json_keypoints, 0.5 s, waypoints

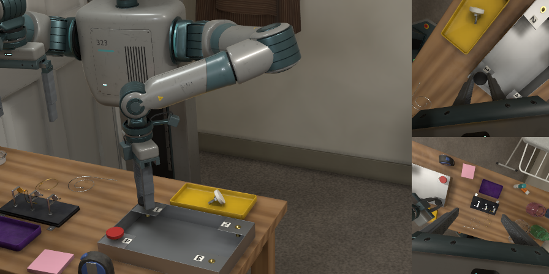R 602 -52 292, 0 0 -100, 0 -100 0, 128. L 557 203 63, 0 0 -100, 77 63 0, 39. Camera 1881 756 904, -86 -26 -43, -26 96 -5
{"right": {"points": [602.0, -52.1, 412.4, 601.9, 21.7, 292.3, 601.6, -126.3, 292.5]}, "left": {"points": [556.9, 203.3, 182.7, 579.7, 222.1, 62.7, 534.0, 184.6, 62.7]}}

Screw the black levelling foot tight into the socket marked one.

{"right": {"points": [602.1, -51.7, 412.4, 602.1, 22.1, 292.3, 601.8, -125.9, 292.5]}, "left": {"points": [556.7, 202.7, 182.6, 580.7, 187.5, 62.6, 532.4, 218.0, 62.7]}}
